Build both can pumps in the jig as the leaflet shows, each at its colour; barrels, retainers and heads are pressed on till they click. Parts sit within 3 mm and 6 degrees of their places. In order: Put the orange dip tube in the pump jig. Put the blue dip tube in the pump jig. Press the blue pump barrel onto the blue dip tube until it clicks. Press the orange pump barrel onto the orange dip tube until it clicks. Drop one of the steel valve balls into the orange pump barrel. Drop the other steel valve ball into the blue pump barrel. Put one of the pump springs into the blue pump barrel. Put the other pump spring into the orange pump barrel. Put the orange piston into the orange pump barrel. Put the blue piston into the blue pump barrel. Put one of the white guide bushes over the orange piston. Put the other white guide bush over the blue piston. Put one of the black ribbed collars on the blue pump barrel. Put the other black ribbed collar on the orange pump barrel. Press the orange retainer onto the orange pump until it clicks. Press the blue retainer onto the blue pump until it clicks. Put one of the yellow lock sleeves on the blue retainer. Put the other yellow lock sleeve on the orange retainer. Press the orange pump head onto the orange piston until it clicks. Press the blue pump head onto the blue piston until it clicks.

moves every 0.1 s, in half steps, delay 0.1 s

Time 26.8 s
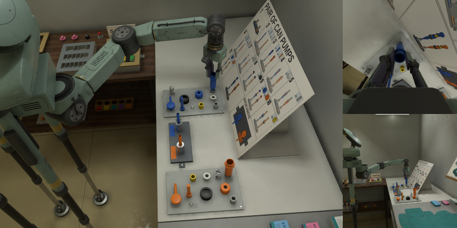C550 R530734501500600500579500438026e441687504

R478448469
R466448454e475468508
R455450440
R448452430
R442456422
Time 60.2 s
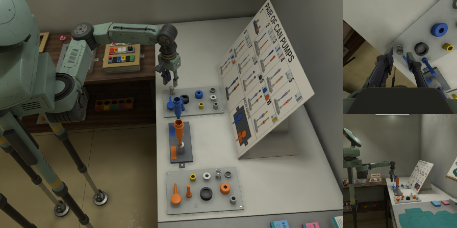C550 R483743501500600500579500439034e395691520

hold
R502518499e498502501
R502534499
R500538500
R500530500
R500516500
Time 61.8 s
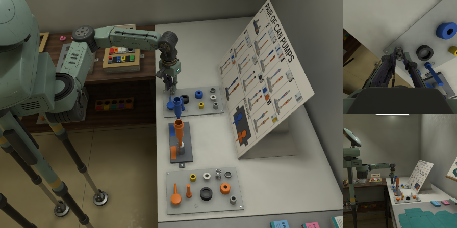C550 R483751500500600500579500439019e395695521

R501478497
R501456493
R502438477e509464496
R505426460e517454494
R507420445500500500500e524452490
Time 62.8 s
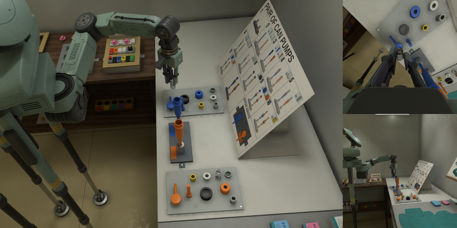C550 R486718478500600500579500439019e405678517

R510432421e542452473
R510434420e545454469
R510438420e544456467
R510446421e543458465
R510466433
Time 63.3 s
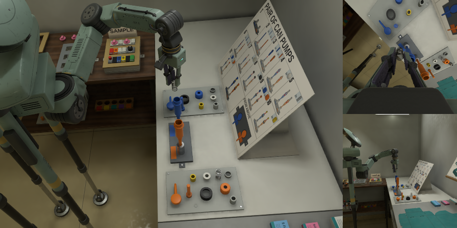C550 R488700456500600500579500439019e417664509

R508486447
R505506464
R503522479
R500518491
R500506500
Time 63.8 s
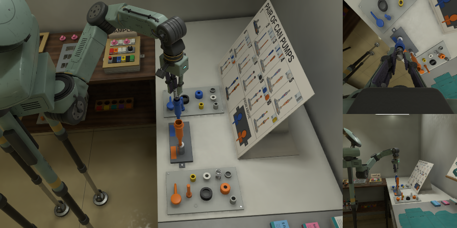C550 R490700445500600500579500439019e425660504

hold
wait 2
R500502500
hold
R500506500
R500510500
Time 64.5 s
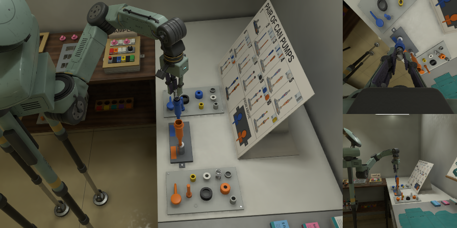C550 R490700446500600500579500439019e425661504

R500512500
R500512500
R500512500
R500510500
R500510500
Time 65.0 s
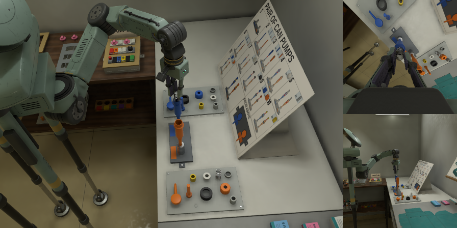C550 R490703445500600500579500439019e425662505

R500512500
R500512500
R500512500
R500510500
R500510500e496498502
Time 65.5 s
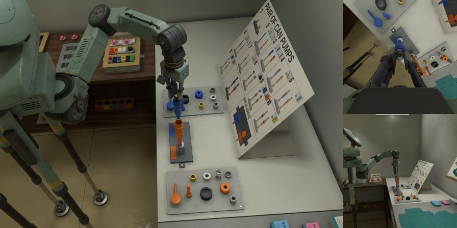C550 R490707445500600500579500439019e425664505

R500512500
R500512500
R500508500
hold
hold
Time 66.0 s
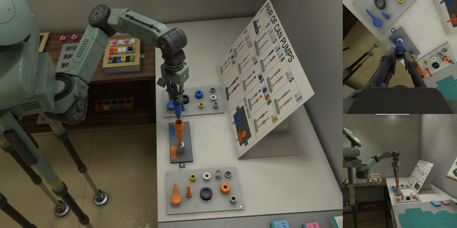C550 R490709445500600500579500439019e425664506

R500500500500500500515
hold
hold
hold
hold
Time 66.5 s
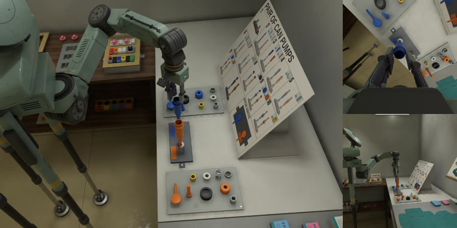C550 R490709445500600500579500439034e425664506

hold
hold
R500486500
R502468499
R505460493
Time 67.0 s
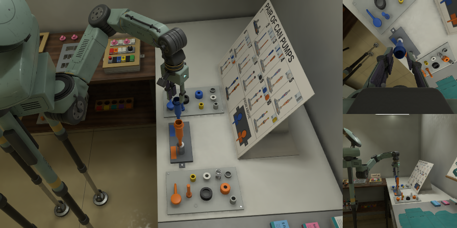C550 R490707445500600500579500439034e425663505

R510462484
R517472472
R524484462
R529498450e548498470
R535512440e565518468
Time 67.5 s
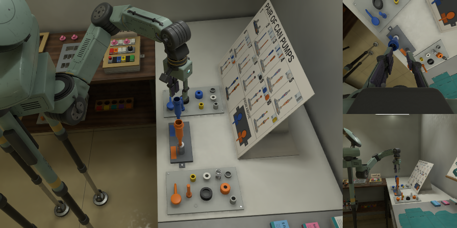C550 R494700440500600500579500439034e430659500

R544524430
R548534425
R549542423
R545546424
R546552422e558516445
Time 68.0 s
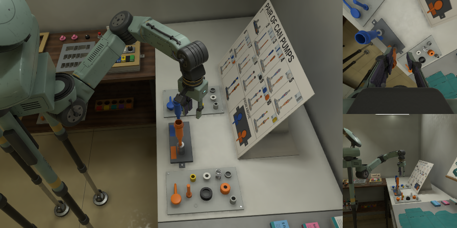C550 R505707421499600500579501439034e449663489

R547554423e554516442
R544556427
R543560432
R540564436
R534562446
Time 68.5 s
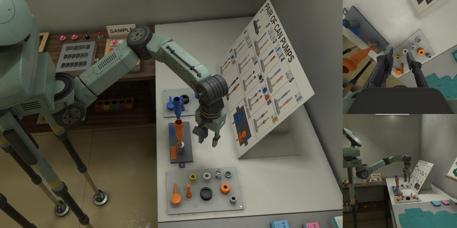C550 R518722401499600500579501439034e464670472

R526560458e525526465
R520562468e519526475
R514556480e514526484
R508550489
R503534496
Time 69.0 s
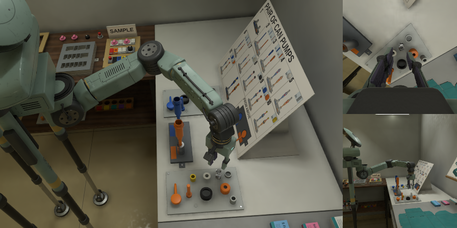C550 R525738390499600500579501439034e472678463

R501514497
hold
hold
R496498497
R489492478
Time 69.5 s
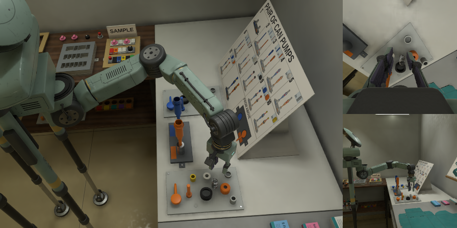C550 R525743389500600500579500439034e472680462

R481488460
R478498455
R482510464
R490510480
hold
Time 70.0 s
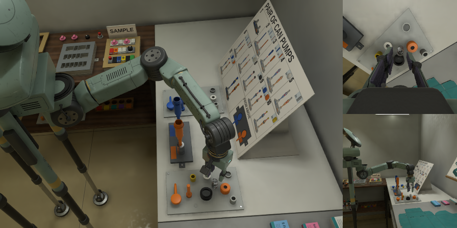C550 R521742380500600500579500439034e474680458

hold
R500500500
R500504500
R502518499e500500500
R502532499
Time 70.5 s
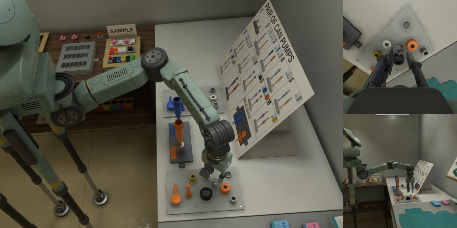C550 R521743380500600500579500439034e474681457

R500536500
R500532500
R500518500
hold
hold
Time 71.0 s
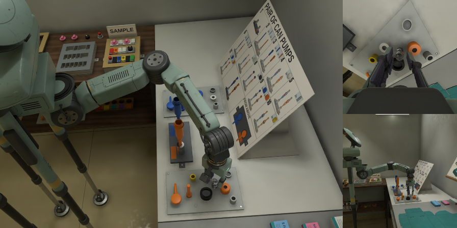C550 R521751380500600500579500439034e475684457

hold
R500500500500500500481
hold
hold
hold
hold
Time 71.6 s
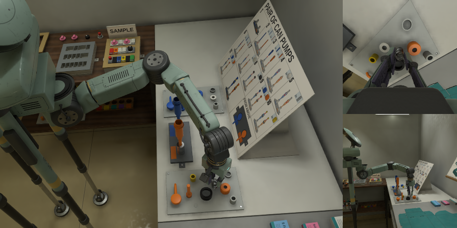C550 R521751380500600500579500439020e475684457

hold
hold
hold
R501488502
R497468504
R492448511
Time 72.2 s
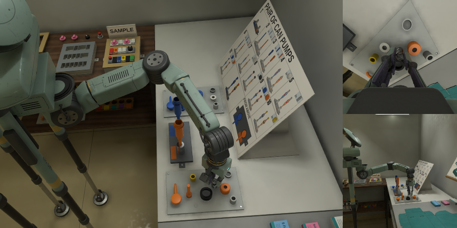C550 R521749380500600500579500439019e475682458

R484434521e484460521
R476422532e476452532
R469418542e470454539
R465422546
R462424550
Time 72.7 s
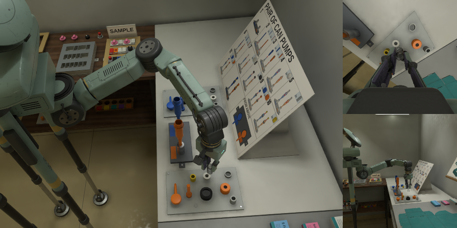C550 R515729388501600500579499439019e468671467

R459424553
R458424556e456462546
R457428557e453462545
R455428558e451468546
R457434557e452474543
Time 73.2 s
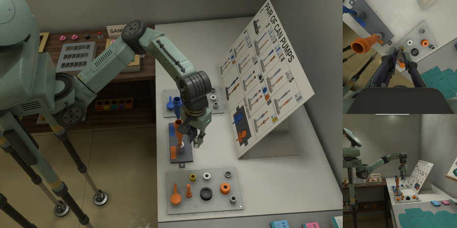C550 R503709402501600500579499439019e455661480

R457440559e451478542
R459456553
R467474545
R476496532
R486516518
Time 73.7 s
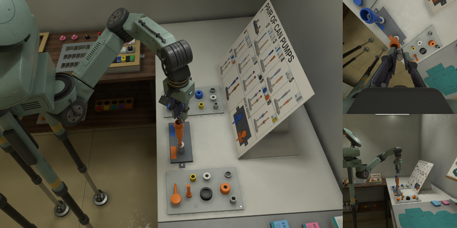C550 R493697415501600500579499439019e445658489

R494522510
hold
R500504500
hold
R500500500
R500500500
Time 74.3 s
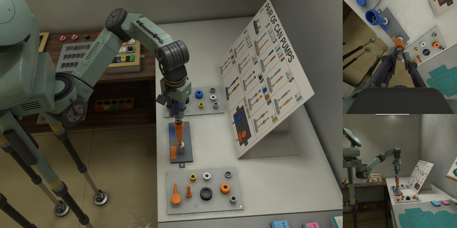C550 R491700418500600500579500439019e444660492

hold
R500504500
R500508500
R500512500
R500512500
R500512500
R500512500
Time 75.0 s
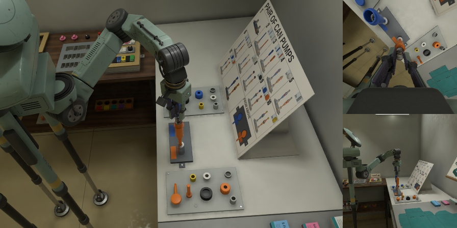C550 R491702418500600500579500439019e444661492

R500510500
R500510500
R500512500
R500512500
R500512500
